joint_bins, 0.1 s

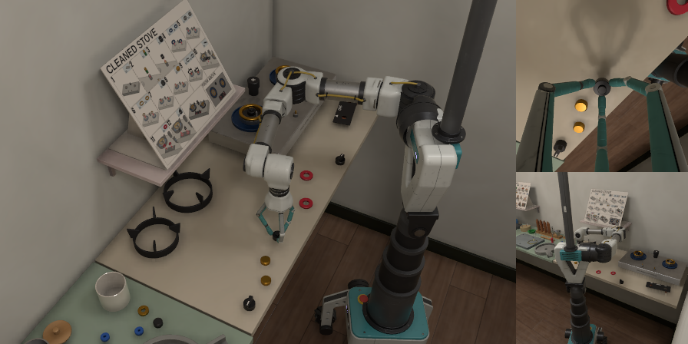R joints 89 19 -94 98 -93 85 96, 441 54 46, 0 0 -100, -96 30 0, 29, tips 0 -21 199, 18 10 199, -18 10 200. Torso joints 375. Base. Camera 458 1172 1434, 3 -71 -70, -100 -4 0

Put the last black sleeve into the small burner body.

129 140 129 136 129 129 123 21 128 128 128 128 128 128 128 128 128 128 128 128 128
